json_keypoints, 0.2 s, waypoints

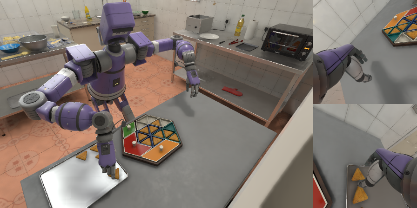R 542 -322 938, 0 0 -100, 87 -50 0, 38, tips 15 10 124, 15 84 125, 6 44 74, -10 40 66. L 439 299 1008, 0 0 -100, -94 35 0, 50, tips 15 -15 125, 24 -79 126, 7 -79 125, -10 -40 66. Base. Camera 949 -449 1602, -58 53 -62, 66 75 2
{"right": {"points": [542.1, -322.4, 1058.0, 516.8, -307.8, 937.9, 567.6, -336.9, 938.0], "thumb": [15.0, 10.3, 124.1], "index": [14.7, 83.8, 125.5], "middle": [6.1, 43.8, 74.3], "ring": [-10.2, 40.4, 66.0]}, "left": {"points": [438.8, 299.5, 1127.9, 405.9, 311.3, 1008.0, 471.2, 286.9, 1007.9], "thumb": [15.0, -14.5, 124.6], "index": [24.2, -79.3, 125.9], "middle": [6.5, -79.1, 125.5], "ring": [-10.1, -40.0, 65.9]}, "base": [0.0, 0.0, 0.000]}

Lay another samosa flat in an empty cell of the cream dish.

{"right": {"points": [546.0, -315.7, 1044.2, 520.7, -301.1, 924.2, 571.3, -330.1, 924.2], "thumb": [15.1, 10.6, 124.2], "index": [14.7, 83.6, 125.5], "middle": [6.1, 43.6, 73.6], "ring": [-10.2, 40.5, 65.4]}, "left": {"points": [438.8, 299.4, 1128.0, 406.1, 311.2, 1008.0, 471.1, 286.8, 1008.0], "thumb": [15.1, -14.3, 124.6], "index": [24.1, -79.4, 125.9], "middle": [6.2, -79.0, 125.4], "ring": [-10.1, -39.9, 65.9]}, "base": [-0.1, 0.0, 0.000]}
